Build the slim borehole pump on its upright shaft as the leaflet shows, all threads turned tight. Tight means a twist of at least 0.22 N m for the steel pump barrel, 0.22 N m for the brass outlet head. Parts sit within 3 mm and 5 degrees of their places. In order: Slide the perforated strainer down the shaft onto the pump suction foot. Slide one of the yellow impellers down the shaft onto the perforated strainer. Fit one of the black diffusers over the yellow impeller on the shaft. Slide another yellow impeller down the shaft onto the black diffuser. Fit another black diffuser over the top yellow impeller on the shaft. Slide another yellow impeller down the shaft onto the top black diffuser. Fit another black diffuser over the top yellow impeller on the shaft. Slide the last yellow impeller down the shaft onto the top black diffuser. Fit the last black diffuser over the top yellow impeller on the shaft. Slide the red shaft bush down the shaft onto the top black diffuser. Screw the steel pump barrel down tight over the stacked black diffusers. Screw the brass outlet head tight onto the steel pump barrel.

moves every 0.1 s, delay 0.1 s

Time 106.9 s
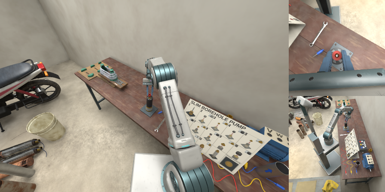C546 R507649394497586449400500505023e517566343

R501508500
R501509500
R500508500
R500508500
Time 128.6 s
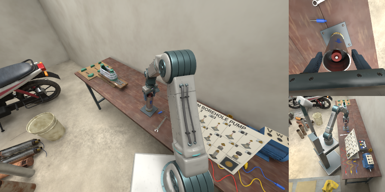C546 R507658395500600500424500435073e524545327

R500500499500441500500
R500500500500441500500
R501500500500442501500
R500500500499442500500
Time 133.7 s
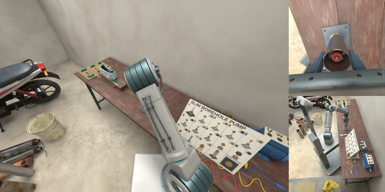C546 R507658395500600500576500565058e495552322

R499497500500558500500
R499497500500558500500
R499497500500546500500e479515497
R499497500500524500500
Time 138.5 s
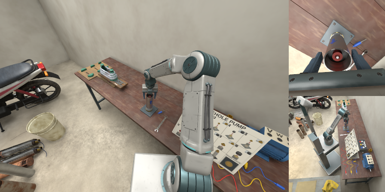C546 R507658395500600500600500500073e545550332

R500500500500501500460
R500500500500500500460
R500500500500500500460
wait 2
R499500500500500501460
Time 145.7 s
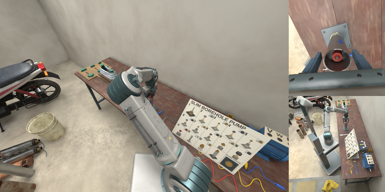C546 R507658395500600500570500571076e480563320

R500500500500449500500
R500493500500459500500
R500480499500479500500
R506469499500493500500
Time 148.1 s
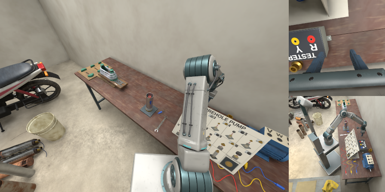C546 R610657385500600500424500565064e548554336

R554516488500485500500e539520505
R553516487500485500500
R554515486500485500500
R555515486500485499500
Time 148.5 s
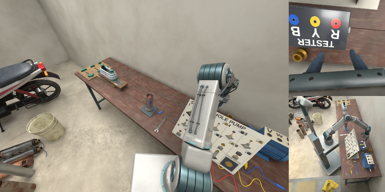C546 R632664379499600500412500548064e565562338

R555515487501485499500
R554513487501485500500
R554511486500485500500
R550512487500486500500
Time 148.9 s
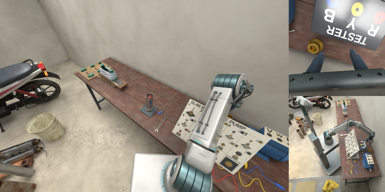C546 R655670374499600500404499527064e583572335

R543514488500488499500
R531516491500492499500
R517517496501496500500
R506514499e505514501
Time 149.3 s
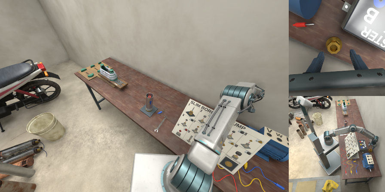C546 R670676369500600500401500513064e597585330

R501507500e499506503
R499501501500500499500e498501503
R499500500
hold
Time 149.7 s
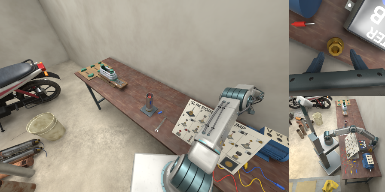C546 R671679369500600500401500512064e599588331

hold
R502505501500504500500
R504510501500508500500
R504515501500507500500
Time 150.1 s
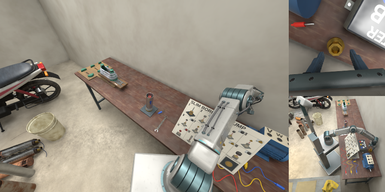C546 R672680370500600500401500516064e599589331

R502516500
R500518500
R500518500
R500514500
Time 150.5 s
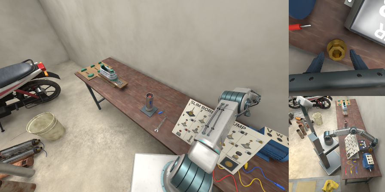C546 R672687370500600500402500520064e600594331

R500509499
R500504500
hold
hold
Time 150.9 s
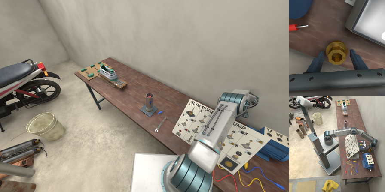C546 R672690370500600500402500520064e601597331

R500500500500500500460
R500500499500500500460
R500500499500500500460
R500500499500500500490
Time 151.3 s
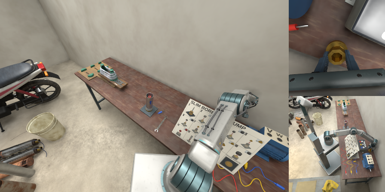C546 R672690370500600500402500520039e601597331

R500500500500500500490
R500500500500500500490
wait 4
R500486500
R498472501500499500500
R491458506500493500500
R481455510500486500500
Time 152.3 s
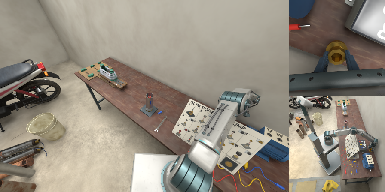C546 R672686370500600500402500519039e600593331

R475459515500481500500
R472466515500480500500
R470472513500480500500
R468475512500480500500
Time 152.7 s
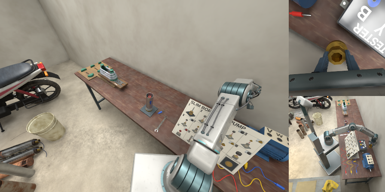C546 R662669375500600500400500492039e590577332

R466478511500479500500
R464481511500479500500e475475502
R464483509500480500500
R462485509500480500500
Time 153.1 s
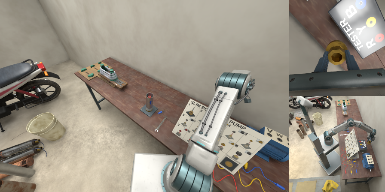C546 R648660380500600500407500463039e580566332

R461487507500480500500
R460488507500480501500
R460489506499480501500
R459490506499480500500
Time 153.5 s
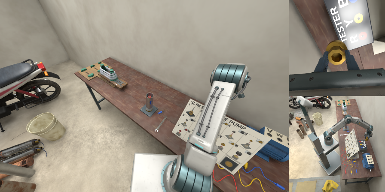C546 R634656383500600500419500441039e574558331

R459491505500480500500
R458490505500480500500
R459490504500480500500e479484493
R459491505500480500500e479485494
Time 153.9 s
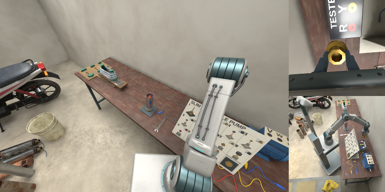C546 R617653385500600500439500420039e565551328

R459492504500480500500e481486493
R460491503500480501500e483487491
R460491503500480501500
R460491503500480500500
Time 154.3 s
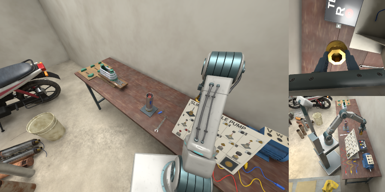C546 R600650387500600500465500406039e557545325

R459492502500479500500
R460492502500480500500
R460491502500480500500
R460491502500480500500
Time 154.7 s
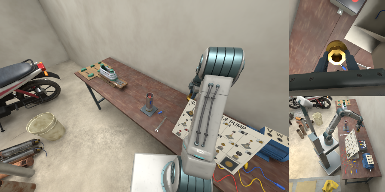C546 R583646388500600500494500400039e551540321

R460491502500480501500
R460492502500480501500
R460492502500480500500
R460492502500480500500
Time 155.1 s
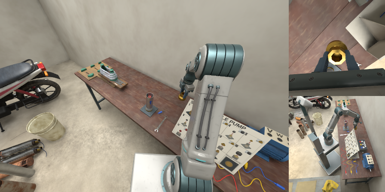C546 R566643389500600500522500403039e546537317

R460491502500480500500
R461491502500480500500
R460491501500480500500
R460491501500480500500e486497497
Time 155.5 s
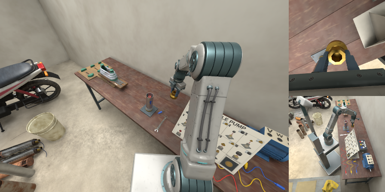C546 R550640390500600500549500413039e541535315

R459491501500479501500
R459491501500480501500
R459490501500480500500
R459489500500480500500
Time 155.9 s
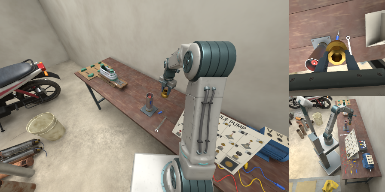C546 R531637390500600500575500434039e535534314

R458490500500480500500
R458492499500480500500
R459497500500481500500
R463503500500483501500
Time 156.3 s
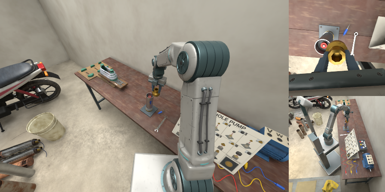C546 R516634390500600500589500455039e532534314

R477510500500489501500
R492515499
R500511499
hold
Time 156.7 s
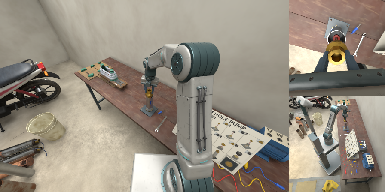C546 R505638390500600500596500470039e529536317

hold
hold
hold
R503500506
R504501512
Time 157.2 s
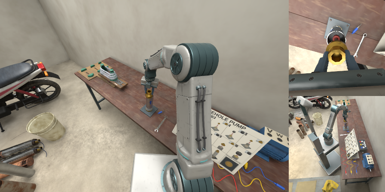C546 R505639390500600500595500470039e529536317

R505502514
R504503510
R502503504
R500503501
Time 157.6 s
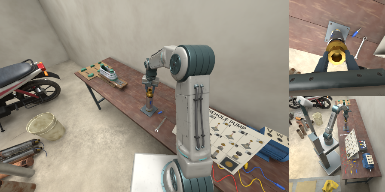C546 R507640395499600500595500470039e530539321

R500503500
R500503500
R500505499
R500506499
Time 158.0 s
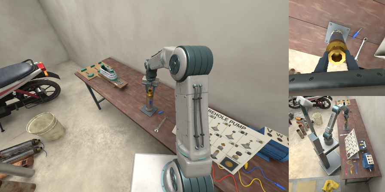C546 R507642395500600500595500470039e530540322

hold
R501502500500504499500
R500502500500523499500e490500498
R500502500500544499500
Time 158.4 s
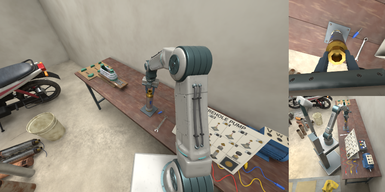C546 R507643395500600500595500468039e529540322

R501502500500556499500
R501502500500559499500
R501502500500559499500
R501502500500559499500e480501497
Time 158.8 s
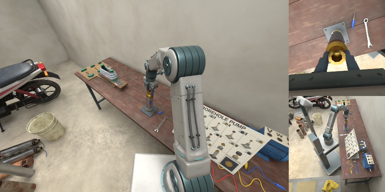C546 R507643395499600500552500415039e524540321

R501502500500559499500
R501502499500559499500
R501502499500559499500
R501501499499559499500
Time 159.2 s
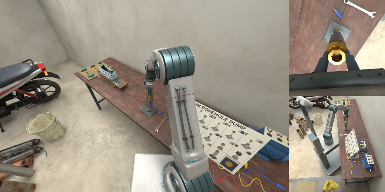C546 R507644395499600501473500404039e517540320

R501501499499559499500
R501501499499559499500e480505498
R501501498499559500500
R501501498499558500500
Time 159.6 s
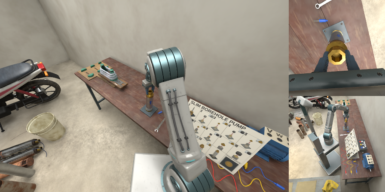C546 R507644395500600501410500456039e511541318

R501501498499558500500
R500501498499558500500e480508498
R500501498499558500500
R500501498499558500500
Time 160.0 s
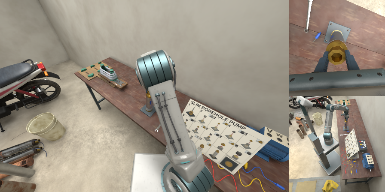C546 R507644395500600501407500536039e503543317

R500501498499559500500
R499501499499559500500
R499501499500558500500e479512499
R499500499500558500500
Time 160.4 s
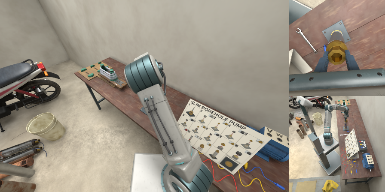C546 R507644395500600500464500593039e496547316

R499500499500558500500
R499500500500558500500
R499500500500558500500e480515500
R499500500500558500500
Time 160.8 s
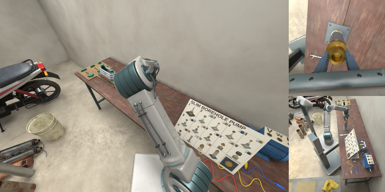C546 R507644395500600500544500590039e488551316

R499500500500558500500
R499500501500558500500
R500500501500558500500e483518501
R500500501500555500500
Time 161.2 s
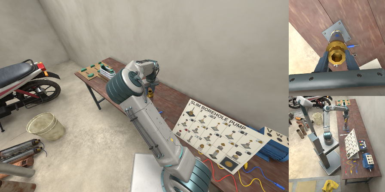C546 R507644395500600500596500528039e481558316

R500500501500535500500
R500500501500514500500
hold
hold
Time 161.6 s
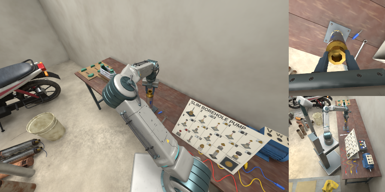C546 R507644395500600500597500476039e477562316

R500501501500499500516
hold
R501501500500500500500
hold
